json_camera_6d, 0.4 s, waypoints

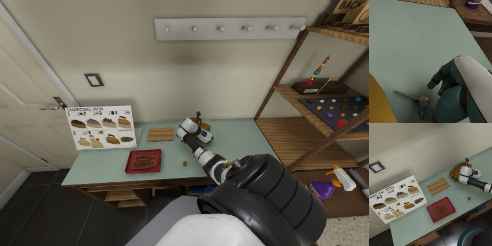R 160 110 883, 17 41 90, 90 31 -31, 19, tips 15 23 124, 15 70 125, 6 44 74, -10 40 66, -21 39 60. Base. Camera 761, 0 -70 -72
{"arm": {"position": [0.160, 0.110, 0.883], "rotation": [0.407, -0.858, 0.313, 0.898, 0.313, -0.309], "gripper": 0.019, "thumb": [0.015, 0.023, 0.124], "index": [0.015, 0.070, 0.125], "middle": [0.006, 0.044, 0.074], "ring": [-0.010, 0.040, 0.066], "little": [-0.021, 0.039, 0.060]}, "base": [0.000, 0.000, 0.000]}

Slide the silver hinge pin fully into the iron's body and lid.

{"arm": {"position": [0.162, 0.135, 0.911], "rotation": [0.386, -0.864, 0.323, 0.909, 0.298, -0.292], "gripper": 0.019, "thumb": [0.015, 0.023, 0.124], "index": [0.015, 0.070, 0.125], "middle": [0.006, 0.044, 0.074], "ring": [-0.010, 0.040, 0.067], "little": [-0.021, 0.040, 0.059]}, "base": [0.000, 0.000, 0.000]}
